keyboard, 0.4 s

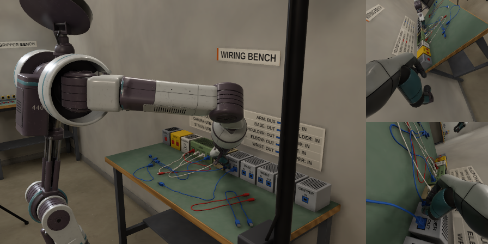R 213 688 1624, 50 78 37, -58 -1 81, 0, tips 24 43 152, 24 72 154, 9 55 78. L -403 531 2235, 24 92 30, -80 1 61, 15, tips 25 -34 133, 26 -83 135, 8 -54 93. Base. Camera 739, 0 27 96, 100 2 0

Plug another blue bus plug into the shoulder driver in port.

R> a10 s7 x1
